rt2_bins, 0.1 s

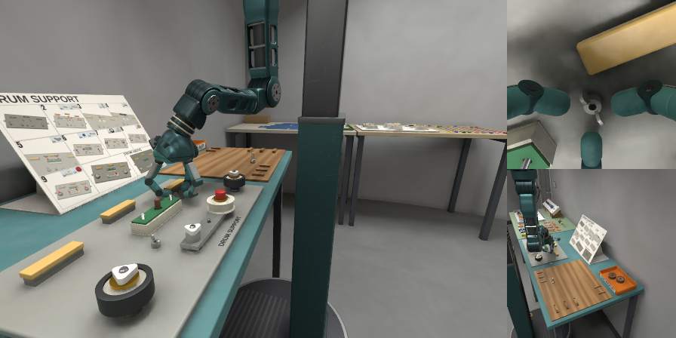R 187 266 9, 0 0 -100, -72 -69 0, 36, tips 0 -28 136, 23 13 136, -22 13 136. Base. Camera -168 720 234, 33 -90 -28, -94 -34 -1

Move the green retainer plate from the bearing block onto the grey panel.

0 128 128 137 128 128 128 137 128 124 132 132 130 132 124 130 132 128 128 128
